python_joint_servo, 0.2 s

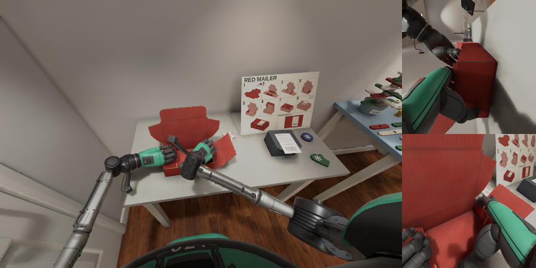R joints 21 18 -57 103 -19 -87 116, 458 -34 62, 36 27 -89, 64 -77 3, 96, tips 14 -37 106, 21 130 107, 4 131 108, -13 130 105, -31 125 83. L joints 6 15 -9 84 88 -60 -139, 487 85 43, 70 -41 -58, 31 91 -27, 46, tips 15 -17 125, 21 -80 125, 4 -76 125, -12 -73 122, -27 -75 109. Torso joints 332. Base. Head -8 46. Camera 96 -11 606, 66 -10 -75, -14 -99 1
right.servo_j([0.370, 0.317, -0.992, 1.798, -0.333, -1.522, 2.020])
right.gripper.move(0.096)
right.move_thumb(0.014, -0.037, 0.106)
right.move_index(0.021, 0.130, 0.107)
right.move_middle(0.004, 0.131, 0.108)
right.move_ring(-0.013, 0.130, 0.105)
right.move_little(-0.031, 0.125, 0.083)
left.servo_j([0.112, 0.260, -0.156, 1.463, 1.529, -1.047, -2.419])
left.gripper.move(0.046)
left.move_thumb(0.015, -0.017, 0.125)
left.move_index(0.021, -0.080, 0.125)
left.move_middle(0.004, -0.076, 0.125)
left.move_ring(-0.012, -0.073, 0.122)
left.move_little(-0.027, -0.075, 0.109)
torso.move(0.332)
base.move(0.000, 0.000, 0.000)
head.move(-0.140, 0.802)

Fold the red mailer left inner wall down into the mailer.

right.servo_j([0.361, 0.319, -0.984, 1.774, -0.307, -1.494, 2.029])
right.move_thumb(0.010, -0.031, 0.110)
right.move_index(0.021, 0.130, 0.106)
right.move_middle(-0.004, 0.116, 0.114)
right.move_ring(-0.013, 0.129, 0.105)
right.move_little(-0.030, 0.125, 0.083)
left.servo_j([0.111, 0.259, -0.162, 1.463, 1.504, -1.025, -2.403])
left.gripper.move(0.028)
left.move_thumb(0.016, -0.032, 0.122)
left.move_index(0.021, -0.071, 0.125)
left.move_middle(0.004, -0.073, 0.125)
